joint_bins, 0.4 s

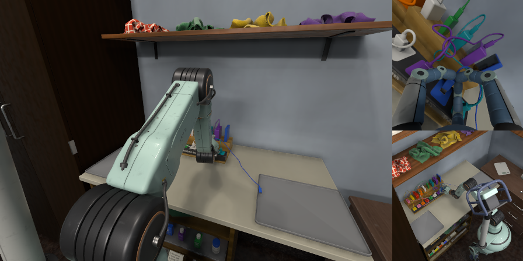R joints -3 52 103 -9 -56 76, 711 72 86, 95 18 -26, 26 -92 28, 3, tips 0 -12 133, 2 2 132, -12 8 131. Torso joints 309. Base. Camera -150 -185 551, 85 35 -40, 38 -93 0

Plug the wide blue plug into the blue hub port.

131 117 135 122 155 131 0 128 128 128 128 128 128 128 128 128 128 128 128 128
